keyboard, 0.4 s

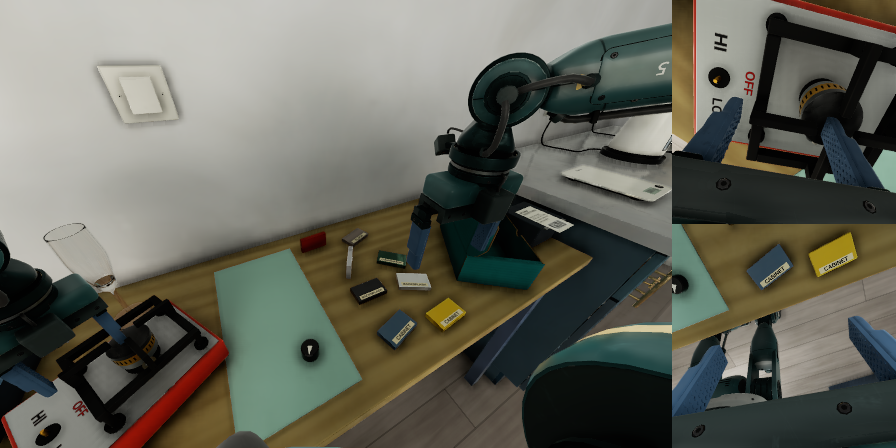R 169 233 269, 0 100 0, 94 0 33, 110. L -367 357 171, 0 100 1, 51 0 86, 72. Base. Camera 492, 0 57 82, 100 0 0

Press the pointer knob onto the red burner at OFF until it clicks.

L> d33 r43 w7 e11 l1 x23
